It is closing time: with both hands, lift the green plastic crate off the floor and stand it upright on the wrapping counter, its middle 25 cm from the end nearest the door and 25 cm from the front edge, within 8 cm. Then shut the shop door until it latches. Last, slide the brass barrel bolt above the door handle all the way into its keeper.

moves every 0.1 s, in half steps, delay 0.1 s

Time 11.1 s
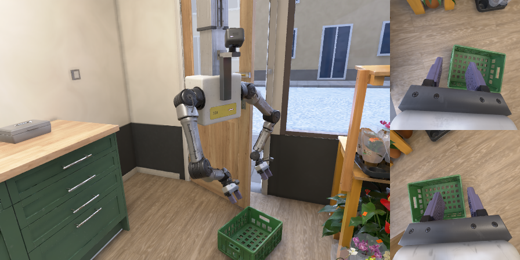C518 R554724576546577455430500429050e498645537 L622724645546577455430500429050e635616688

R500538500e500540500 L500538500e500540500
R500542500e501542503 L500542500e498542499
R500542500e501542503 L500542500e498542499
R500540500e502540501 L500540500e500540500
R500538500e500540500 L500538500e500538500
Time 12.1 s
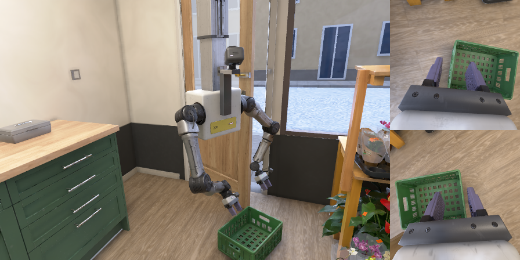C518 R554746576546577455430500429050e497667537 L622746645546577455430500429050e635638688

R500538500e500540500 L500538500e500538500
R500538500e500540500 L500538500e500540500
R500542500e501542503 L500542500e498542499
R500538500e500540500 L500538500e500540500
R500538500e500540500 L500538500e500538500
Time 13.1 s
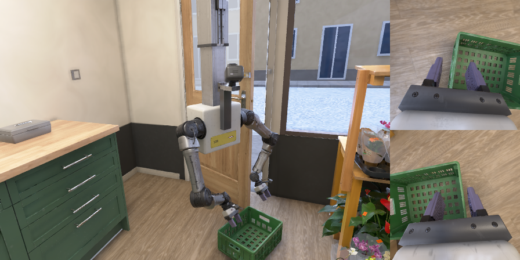C518 R554768576546577455430500429050e498689537 L622768645546577455430500429050e635660688

R500542500e500540500 L499542502e500542500
R500540500e500542500 L500540500e500542500
R500538500e500542500 L500538500e502540501
R500534500e499540497 L500534500e504536502
R500528500e500536496 L500528500e504532502
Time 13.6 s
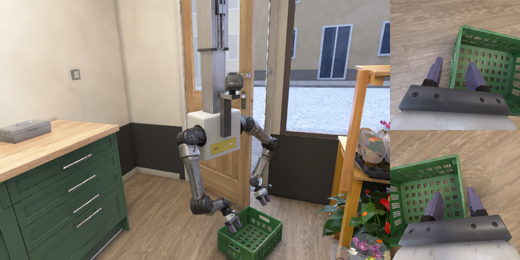C518 R554779576546577455430500428050e497700537 L622779645546577455430500429050e635671689

R500522500e501528498 L500522500e504524502
R500516500e500518500 L500516500e500516500
R500510500e502508501 L502510501e500510500
hold
hold
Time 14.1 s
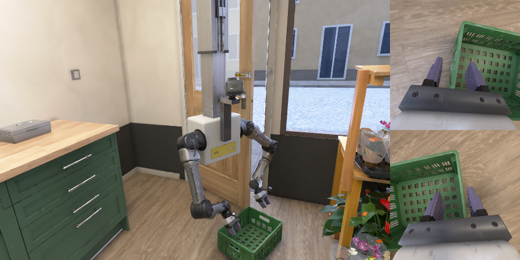C518 R554783576546577455430500429050e498707536 L622783645546577455430500429050e636677689

R496526491500502500500 L497526489
R492550482 L494550478
R489558483 L493558480500502500500
R492556489 L494556490
R499548497 L499550497
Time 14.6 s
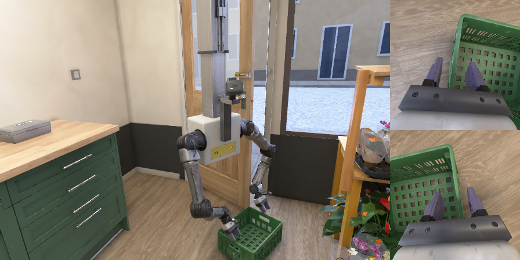C518 R553793573546577455429500429050e497708539 L621793642545577454429500429050e631684685

R501540503500500500488 L502540501500500500488
R503534504 L502532501
R500528500 L500528500
R499516497 L498518499
hold
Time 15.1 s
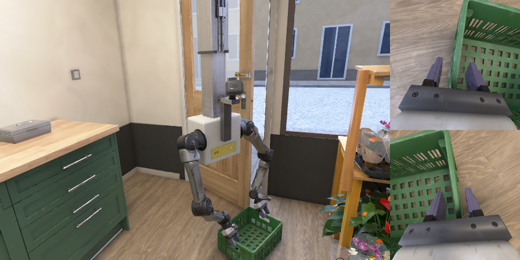C518 R553803573546576454429500429038e498710546 L621803642545577454429500429047e625691681

L500500500
R502500501500500500462 L502498501501500498462
hold
hold
R498500499
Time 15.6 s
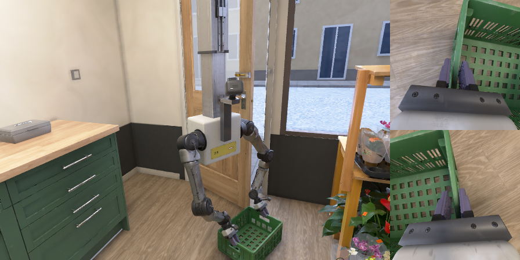C518 R553803573546576454429500429016e498711546 L621803642546576455429501429016e625692681

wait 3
L500502500500500500500
hold
hold
R512486500 L510488499
R525470496 L521472495
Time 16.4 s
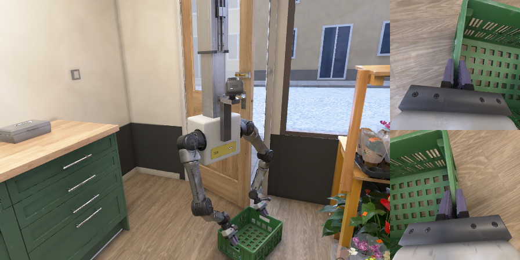C518 R553803573546577455430500429010e498711546 L621803642546576455430500429010e625692681

R543452492500500500500 L536454492500498500500
R555440487500498500500e527480463 L545438493
R565428485498496499500 L551424494498496499500
R570420484498494499500 L551418498498494499500
R569414487498492499500 L545414504498492499500
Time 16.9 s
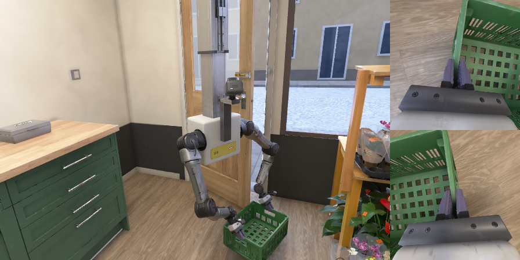C518 R565788570547577456432500427010e503706537 L632788641547577456432500427010e635681685

R565410490498492499500 L538412510498490499500
R560408494498492499500 L534408512498492499500
R556404499498494499500e542466466 L533406514498492499500
R553400504498496499500 L533402514498494499500
R547398505498496499500 L532400513500496500500
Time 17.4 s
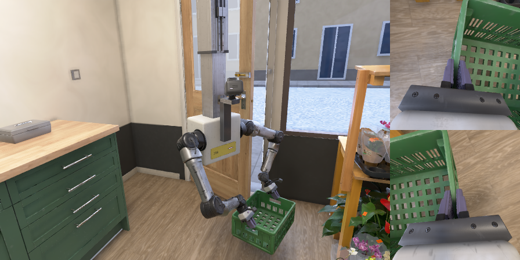C518 R581763568550577460438500422010e512698526 L642763644550577460438500422010e646659692

R541396509 L530398512
R537394511 L530398512
R533394514498502499500 L528396511
R530394516 L529396509
R525400516498504499500 L530402507498502499500
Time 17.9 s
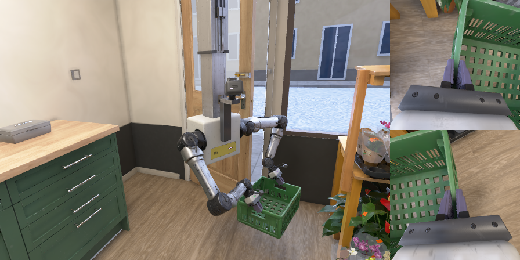C518 R590736571550577461439500421010e522690521 L650735648551577461439500421010e652631696

R524408515498504499500 L528410504498504499500e495398502
R518424512498504499500 L521426503e489416503
R512442511 L515444501498502499500
R507468508 L506470501
L501488498
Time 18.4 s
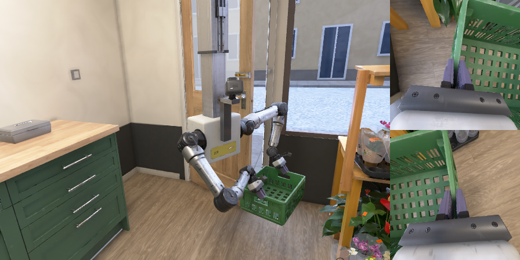C518 R594716574550577460437500422010e530684522 L656715649550577459437500423010e651606696

hold
R504496502499502502500
hold
hold
hold
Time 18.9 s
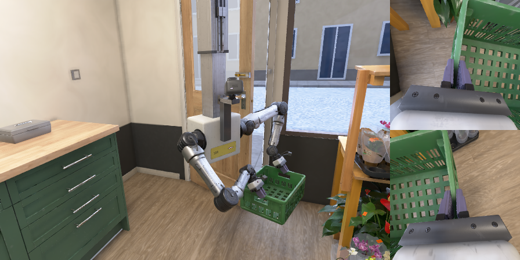C518 R594715574550577460437500422010e530684522 L656715649550577460437501423010e650604696

R504492502 L499496497
R504488502e508488502 L499490497e499492502
R504480502e508480502 L499482497e500484500
R503474504e505476503 L501476498e500478500
R503470504e504472505 L501472498e500472500
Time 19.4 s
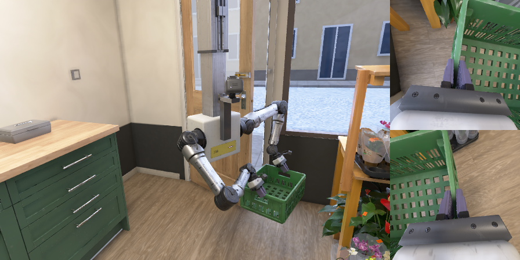C518 R594713574550577460437500422010e531681521 L656712649550577459437500423010e650602696

R504464505e504464505 L500466500e500466500
R504458502e504460505 L498460499e500460500
R504452502e505458503 L499454497e497454501
R504446502e507458504 L499448497e497448501
R504448502e507458504 L501450498e498452499
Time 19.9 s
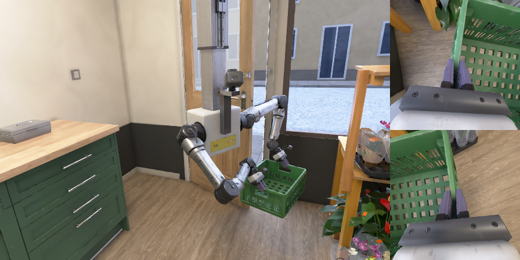C518 R594702574550577460437500423010e531672521 L656701649550577460437501423010e650592696

R503456504e504460505 L500458500e500460500
R503458504e504460505 L498460499e500460500
R504462502e504460505 L498462499e500464500
R504460502e504460505 L499462497e500464500
R504458502e504460505 L499460497e500462500
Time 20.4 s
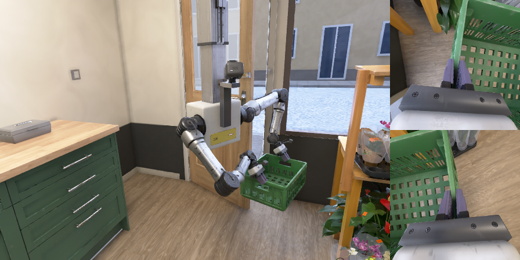C518 R594690574550577460437500422010e531660521 L656689649550577460437501423010e650580696

R503456504e504460505 L499458497e500458500
R503458504e504460505 L499460497e500460500
R504460502e504462505 L498462499e499462502
R504460502e504462505 L498462499e499464502
R504456502e504460505 L499458497e500458500
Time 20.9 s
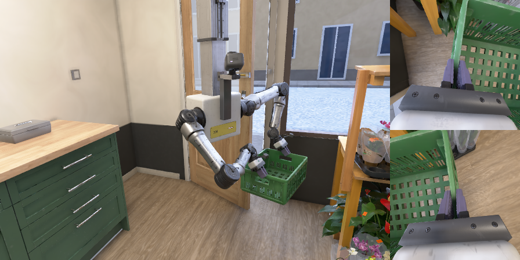C518 R594679574550577460437500422010e531649521 L656678649550577460437500423010e650569696

R504456502e504460505 L501458498e500458500
R503458504e504460505 L501460498e500462500
R503460504e504460505 L498462499e500462500
R503460504e504460505 L498460499e500462500
R504456502e504460505 L499458497e500458500
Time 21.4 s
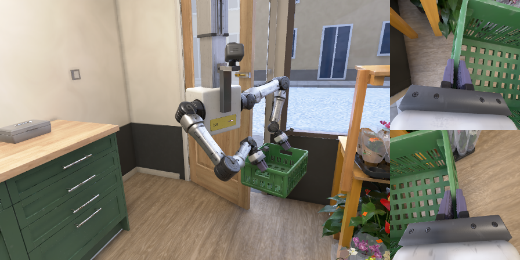C518 R594668574550577460437500422010e532638521 L656667649550577459437500423010e650558696

R504454502e504460505 L499458497e500458500
R504456502e504460505 L499458497e499460502
R503460504e504460505 L498460499500500500500e499462502
R503460504e504460505 L498462499e500462500
R503460504e504462505 L498462499e500462500
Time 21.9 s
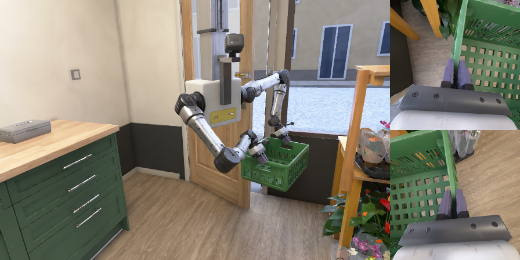C518 R594657574550577460437500423010e531627521 L656656649550577460437501423010e650547696

R504460502e504462505 L499462497e500462500
R504456502e504460505 L499458497e500460500
R504454502e504458505 L498456499e500456500
R504456502e504458505 L498458499e500460500
R503458504e504460505 L498460499e500462500
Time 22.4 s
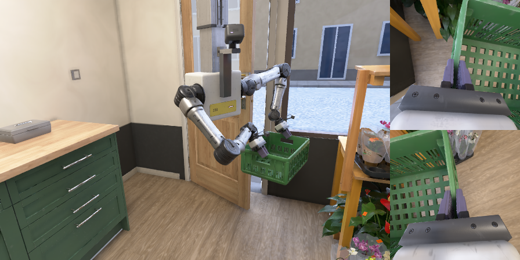C518 R594646574550577460437500422010e531616521 L656645649550577460437501423010e650536696

R503458504e504460505 L499460497e500460500
R503458504e504460505 L499460497e500460500
R504456502e504460505 L498458499e500458500
R504456502e504460505 L498460499e500460500
R504458502e504460505 L498460499e500462500
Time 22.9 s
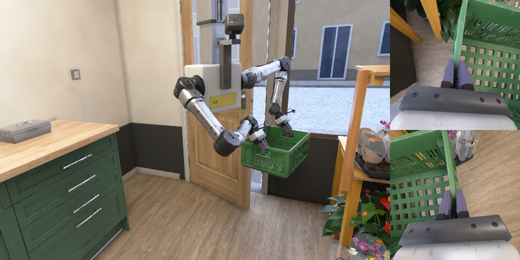C518 R594634574550577460437500422010e531605521 L656634649550577460437501423010e650525696

R503456504e506458506 L498458499e500460500
R503456504e506458506 L499458497e500458500
R504456502e504460505 L499458497e500460500
R504458502e504460505 L498460499e500462500
R503460504e504460505 L498462499e500464500
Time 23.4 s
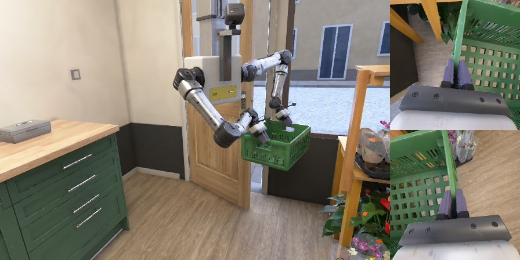C518 R594623574550577460437500423010e531594521 L656622649550577460437501423010e650513696

R503466504e503462506 L498468499e502470501
R504472502e502466505 L498474499e502476501
R504478502e503476506 L499480497e502482501
R503482504e504486505 L499486497
L498492499
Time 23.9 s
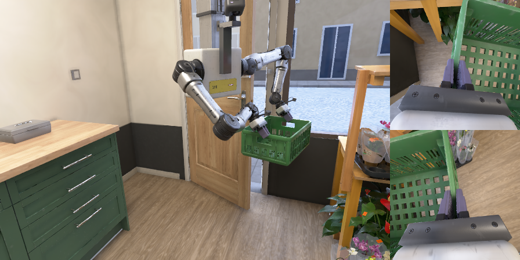C518 R594616574550577460437500423010e531584522 L656615649550577460437501423010e650505696

hold
hold
hold
R504494502 L499496497
R504490502e504492505 L499492497e500492500
R504480502e504482505 L498482499e500484500
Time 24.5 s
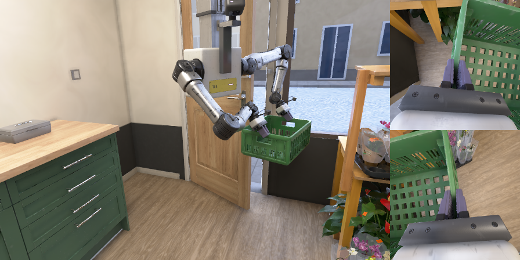C518 R594615574550577460437500423010e531583522 L656614649550577460437501423010e650504696

R504470502e506472506 L500472500e500474500
R503462504e506464506 L500464500e500464500
R503452504e506458506 L501456498e500456500
R504444502e507454504 L499448497e498448499
R504444502e508454502 L498446499e498446499
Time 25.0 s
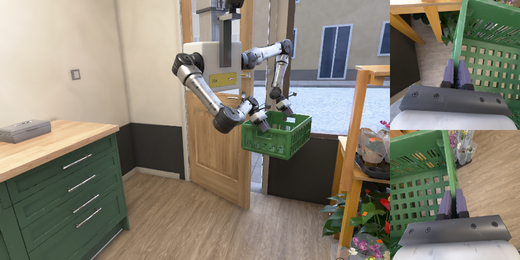C518 R594606574550577460437500423010e531575522 L656605649550577459436500423010e650496696

R504452502e507458504 L498452499e498454499
R503456504e506460506 L498458499e500460500
R503456504e504460505 L498458499e500460500
R504458502e504460505 L499460497e500462500
R504458502e504460505 L501460498e500462500
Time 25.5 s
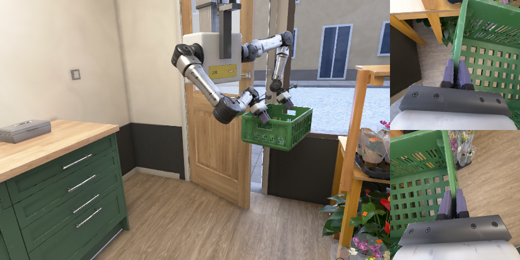C518 R594593574550577460437500422010e531564521 L656592649550577460437501423010e650483696

R504458502e504460505 L498460499e500462500
R503456504e504458505 L498458499e500460500
R503456504e504458505 L498458499e500460500
R504456502e504458505 L499458497e500458500
R504456502e504458505 L499458497e500460500
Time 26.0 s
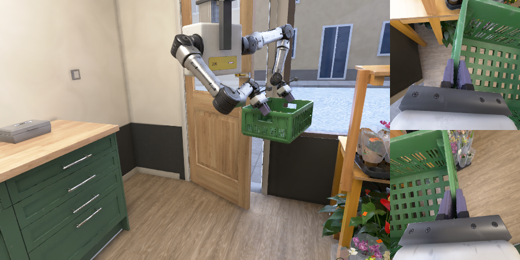C518 R594582574550577460437500422010e531552521 L656581649550577460437501423010e650472696

R503454504e506458506 L498456499e500456500
R503456504e506458506 L498458499e500458500
R503456504e504458505 L498458499e500460500
R504454502e504458505 L499458497e500460500
R504456502e504458505 L499458497e500460500
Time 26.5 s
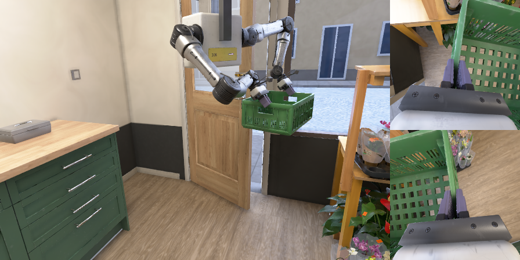C518 R594570574550577460437500423010e531541521 L656569649550577460437501423010e650460696

R504458502e504458505 L498460499e500462500
R503462504e503460504 L498464499e502466501
R501470503e502464505 L498472499e502474501
R503480504e502478505 L498482499
hold
